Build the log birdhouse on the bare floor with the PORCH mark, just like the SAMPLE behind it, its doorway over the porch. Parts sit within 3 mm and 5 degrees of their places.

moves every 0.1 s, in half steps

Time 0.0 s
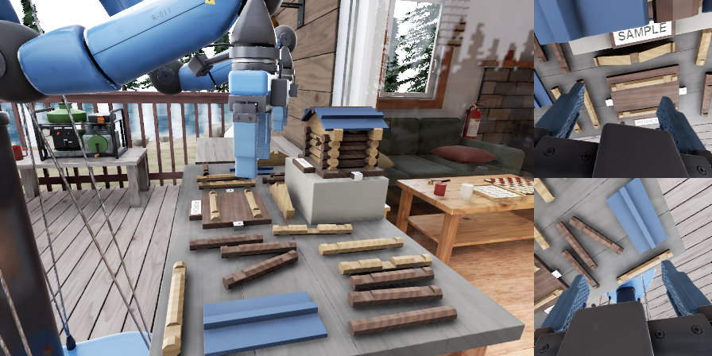C518 R498531358500600500483500401094e422497350 L512533469500600500483500401094e436499458

hold
B502500505
B507502517
B513504534
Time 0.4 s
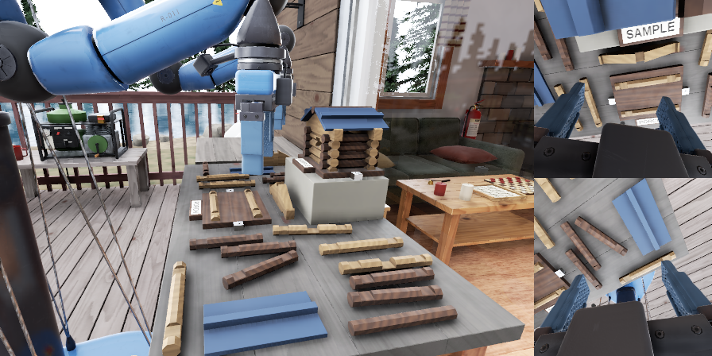C518 R501531362500600500487500401094e424497352 L511532474500600500487500401094e436499460

B519505548
B523506558
B525507565
B525508567
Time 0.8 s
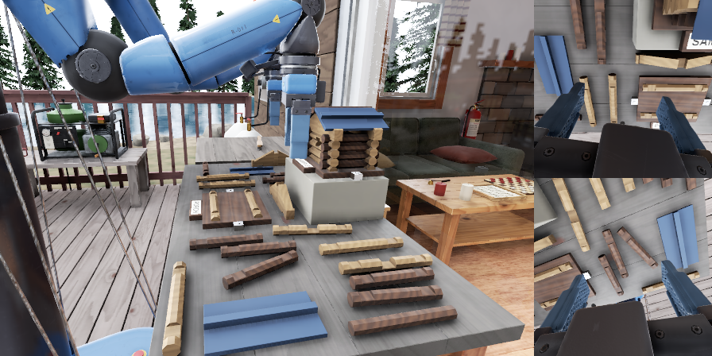C518 R518532389500600500505500400094e442497363 L507533501500600500505500400094e435499472

B524507563
B521506554
B516504542
B510503527
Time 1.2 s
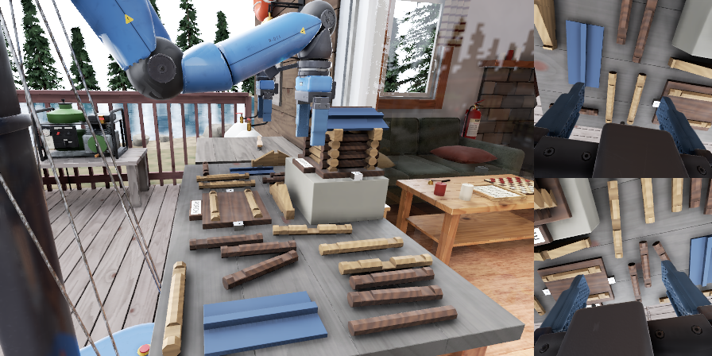C518 R526531414500600500520500402094e457497378 L499533523500600500520500402094e432499484

B504501511
R497498495 L497496495
hold
hold
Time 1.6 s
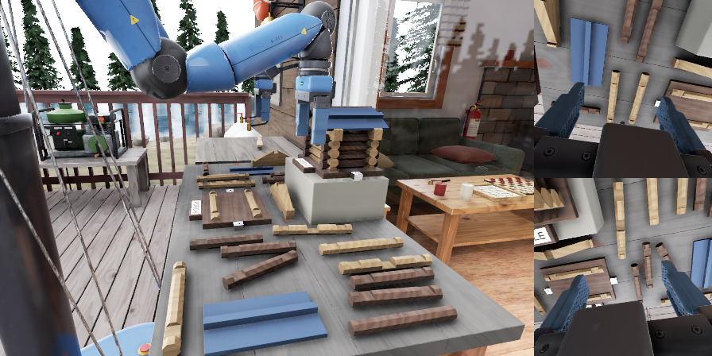C518 R526531414500600500521500402094e459497380 L498533523500600500521500402094e432499485

hold
hold
R490522493500500500460 L503506503500500500460
R474546480500500500460 L504508501501500498460
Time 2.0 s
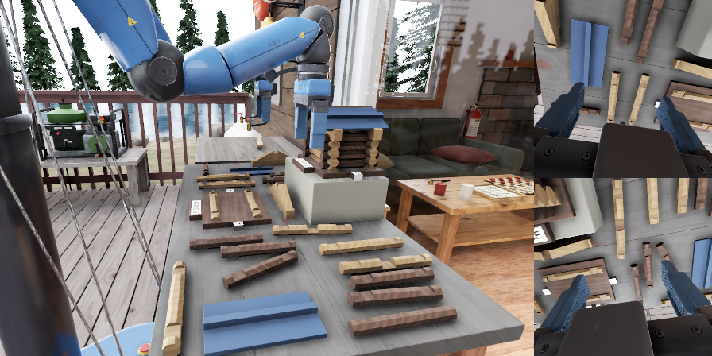C518 R525535414500600500521500402094e457498379 L499534524500600500521500402094e432499485

R463566469500500500460 L502508499501500498460
R456576463 L502508499
R451586459500502500500 L506510502501500498460
R451590461500502500460 L508512502501500498460
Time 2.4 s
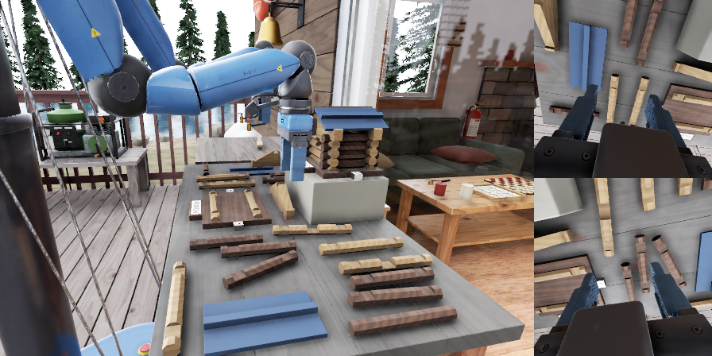C518 R516550406500600500521500402068e445504372 L499536523501600500521500402062e432499485

R451592461500502500468 L508512502
R452590462 L506512502501500498500
R452586462 L506512502
R454580462 L504510501
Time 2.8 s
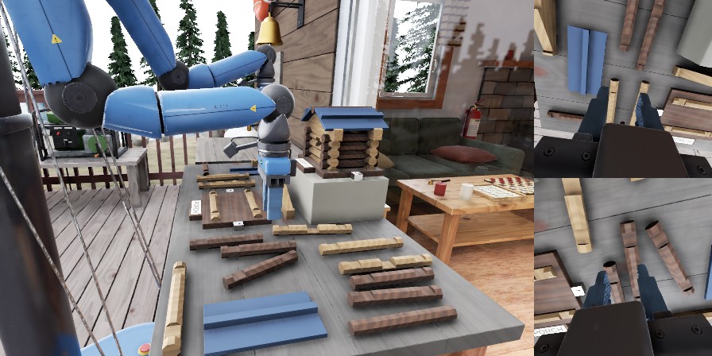C518 R505572397499600500520500402036e433507366 L501539524502600500521500402037e432499485

R461568468 L504508501
R472552475 L502506501
R485528487 L502504501
hold
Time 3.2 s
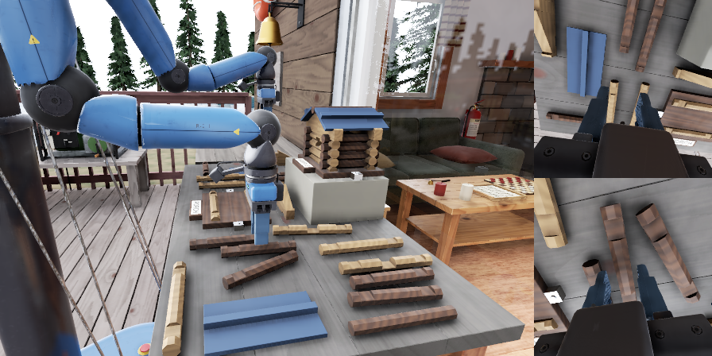C518 R499581393500600500520500402036e427508363 L501540524502600501521500402037e432498485

hold
hold
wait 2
L498498499
L498498499
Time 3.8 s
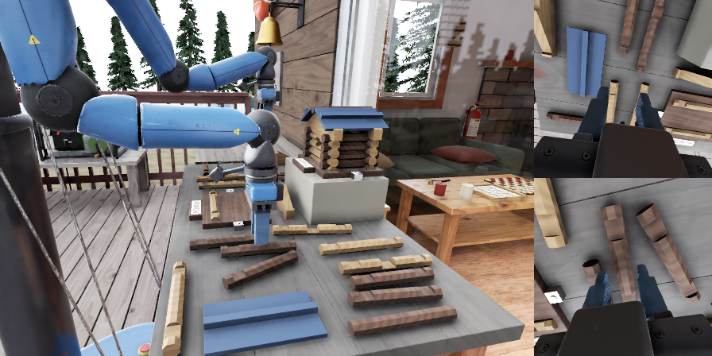C518 R499581393500600500520500402036e427508363 L501540524502600501521500402037e432498485

hold
hold
R498512499
R498526499500502500500
R498532499
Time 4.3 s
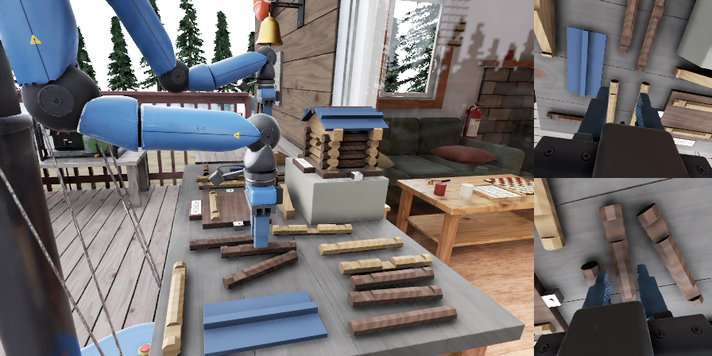C518 R499584393500600500519500402036e427508363 L501540524502600501521500402037e432498485

R500530500
R500524500
R500518500
hold
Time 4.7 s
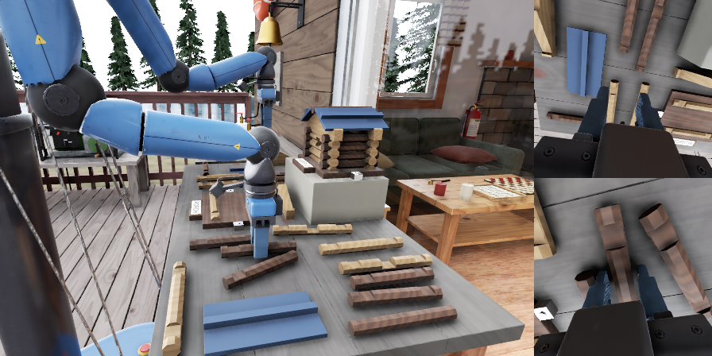C518 R499590393500600500519500402036e429508363 L501540524502600501521500402037e432498485

hold
R500500500501500498464
R498500499
hold
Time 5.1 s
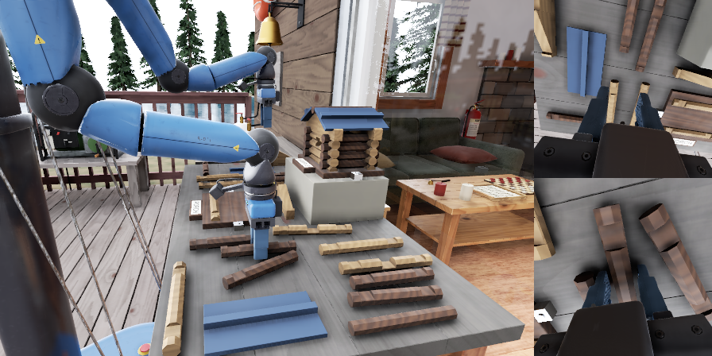C518 R499590393500600500519500402036e428508363 L501540524502600501521500402037e432498485

hold
hold
hold
R500496500 L500502500
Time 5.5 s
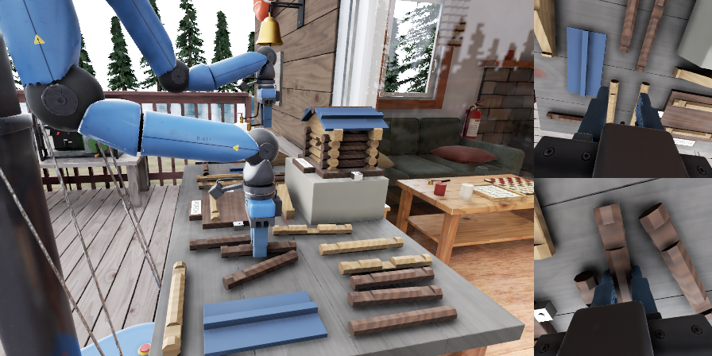C518 R499590393500600500519500402022e428508363 L501540524502600501521500402037e432498485

R500478500 L508512502501500498500
R499458504 L515526504501500496500
R490452522499500502500 L524538505502500494500
R482456543 L529546506502500492500
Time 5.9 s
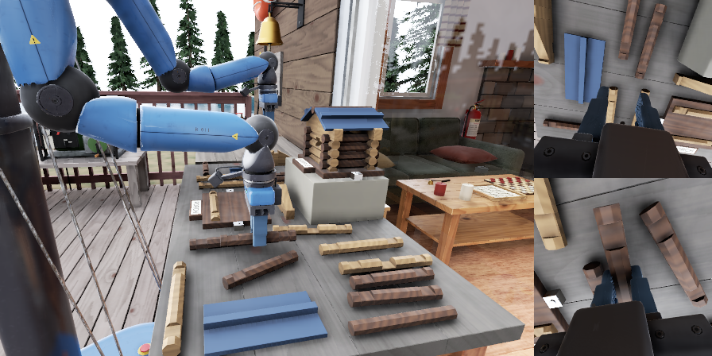C518 R498583395500600500519500402022e427508363 L505546525505600501521500402037e433498485

R474468563499498502500 L535552510502502492500
R468480578 L537556510500502492500
R466492586 L539558511501500490500
R465500590 L537558510503500490500
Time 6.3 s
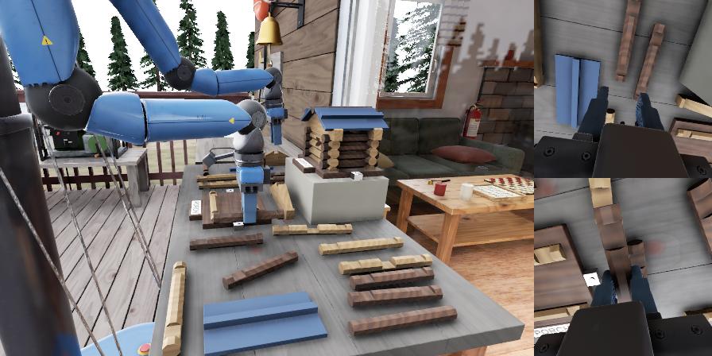C518 R492578411500600499520499402022e427508365 L512558527510599502521499402037e436496487

R465506590 L535554508503500490500
R466512584500498500500 L533548507502500492500
R472514571 L528540506502500494500
R478512556 L521530506502500494500
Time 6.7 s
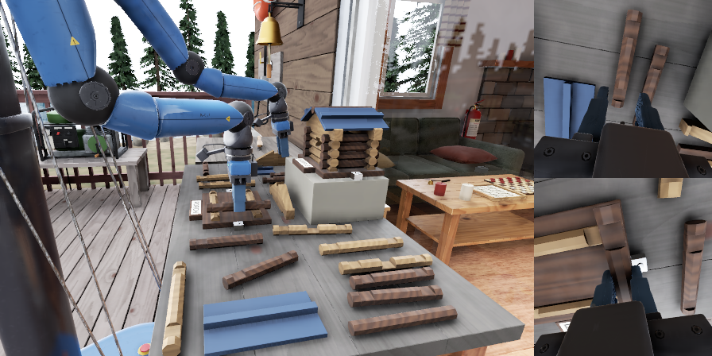C518 R484580429500600499521499402022e431507372 L520569529515599503521500402037e442492490

R487506532 L512516503
R495502509502500499500
hold
hold
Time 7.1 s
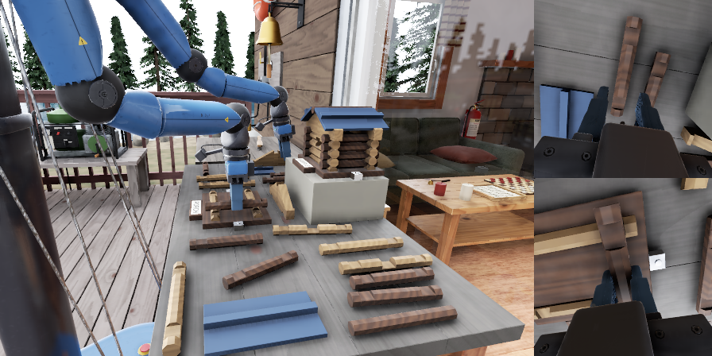C518 R483581433500600500521500402022e431506374 L521571529517598503521500402037e444491491

L498500499
hold
L499502502
L501502502
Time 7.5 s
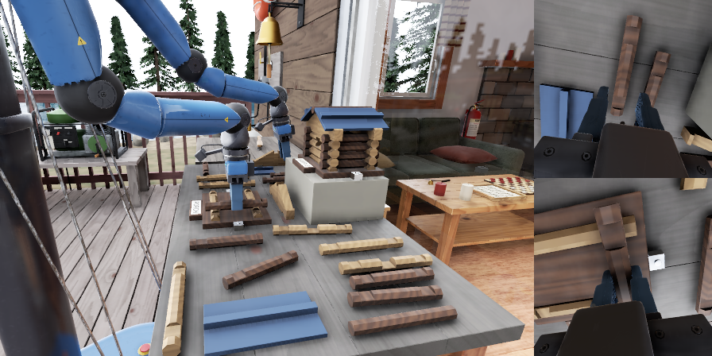C518 R483581433500600500520500402022e431506374 L521572529517598503521500402037e444491491

hold
hold
hold
R500498500 L498502499
Re500510500 L498510499e498510499
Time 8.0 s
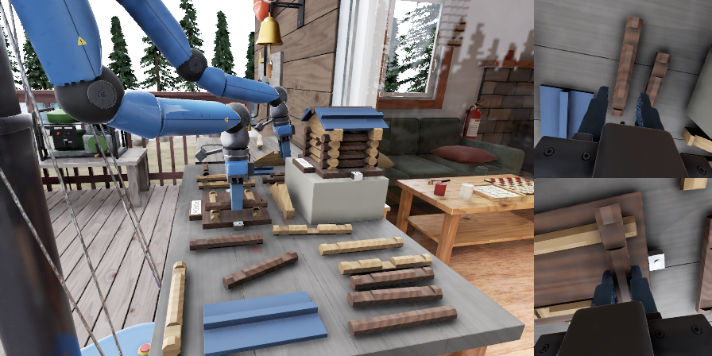C518 R483581433500600500520500402022e431506374 L521572529517598503521500402037e444490491

R499498502e499522498 L500520500e500522500
Re497530497 L500526500e500530500
Re499532498 L500528500e500532500
Re499530498 L500528500e498530499
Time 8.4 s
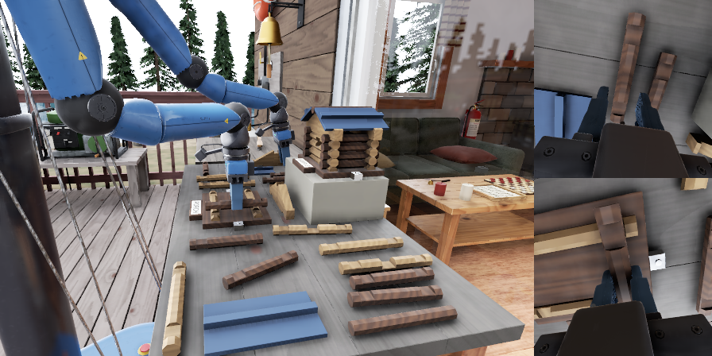C518 R483581433500600500520500402022e431512373 L521576529517598503521500402037e444496491

R499500498e501524498 L500522500e500526500
Re500516500 L500514500e500516500
hold
R500500500
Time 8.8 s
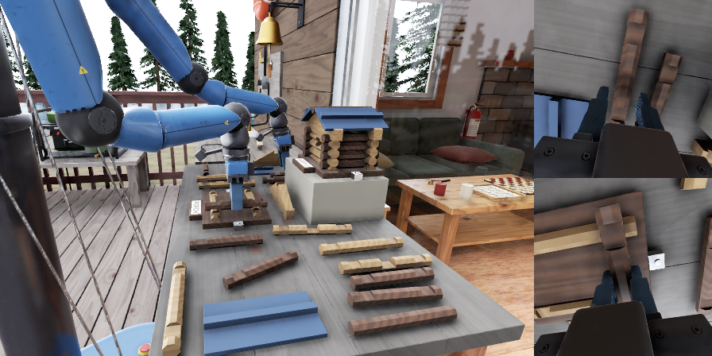C518 R483581433500600500520500402022e430516373 L521581529517598503521500402037e444500491

hold
hold
R499508502 L501512498
R498516501 L499524498
R498518499502500501500 L499530498
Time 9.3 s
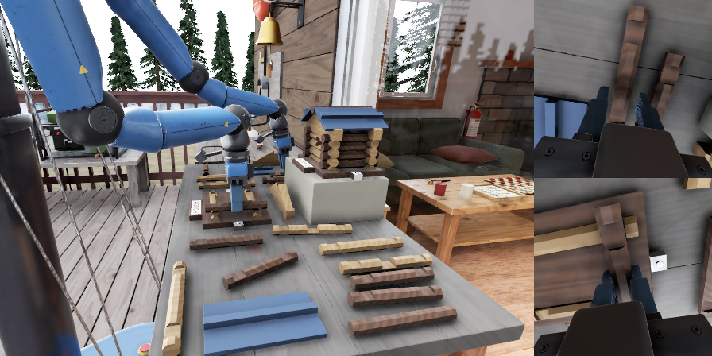C518 R483582433500600500520500402022e430516373 L521583529517598503521500402037e445499491

R498516499 L500530500
R500514500 L500524500
R500512500 L500516500
L500508500
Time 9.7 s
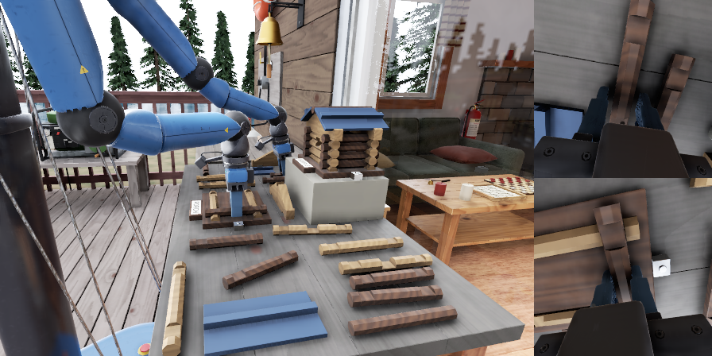C518 R483586433500600501520500402022e431516373 L521589529517598503521500402037e448496493

hold
hold
R500502500500500500514 L500500500500500500463
hold
hold
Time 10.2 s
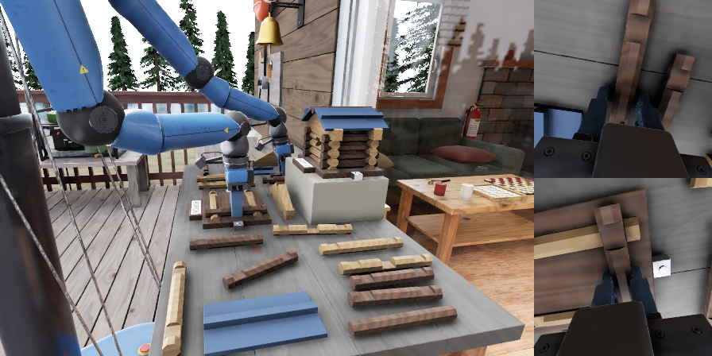C518 R483586433500600500520500402022e431516373 L521590529517598503521500402037e448496493

L500498500
hold
hold
R498496499 L498496499
